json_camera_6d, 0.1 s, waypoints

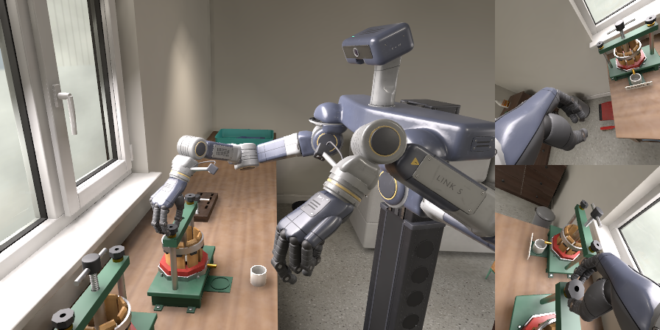R -215 177 950, -1 95 31, -57 25 -78, 28, tips 12 25 124, 25 68 125, 6 68 125, -10 40 59, -21 40 53. L 83 170 545, -1 95 31, 93 -11 36, 16, tips 15 -31 125, 24 -63 125, 6 -63 125, -10 -41 66, -21 -39 60. Base. Camera 735, 1 -95 -31
{"right": {"position": [-0.215, 0.177, 0.950], "rotation": [0.823, 0.187, -0.537, -0.568, 0.251, -0.784], "gripper": 0.028, "thumb": [0.012, 0.025, 0.124], "index": [0.025, 0.068, 0.125], "middle": [0.006, 0.068, 0.125], "ring": [-0.010, 0.040, 0.059], "little": [-0.021, 0.040, 0.053]}, "left": {"position": [0.083, 0.170, 0.545], "rotation": [-0.373, -0.292, 0.881, 0.928, -0.105, 0.358], "gripper": 0.016, "thumb": [0.015, -0.031, 0.125], "index": [0.024, -0.063, 0.125], "middle": [0.006, -0.063, 0.125], "ring": [-0.010, -0.041, 0.066], "little": [-0.021, -0.039, 0.060]}, "base": [0.000, 0.000, 0.000]}

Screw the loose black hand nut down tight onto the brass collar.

{"right": {"position": [-0.215, 0.177, 0.950], "rotation": [0.586, 0.260, -0.767, -0.810, 0.176, -0.559], "gripper": 0.012, "thumb": [0.018, 0.055, 0.113], "index": [0.022, 0.052, 0.120], "middle": [0.006, 0.051, 0.119], "ring": [-0.010, 0.041, 0.057], "little": [-0.021, 0.040, 0.052]}, "left": {"position": [0.083, 0.171, 0.545], "rotation": [-0.373, -0.292, 0.881, 0.928, -0.105, 0.358], "gripper": 0.017, "thumb": [0.015, -0.032, 0.125], "index": [0.024, -0.063, 0.125], "middle": [0.006, -0.064, 0.125], "ring": [-0.010, -0.041, 0.066], "little": [-0.021, -0.039, 0.059]}, "base": [0.000, 0.000, -0.001]}
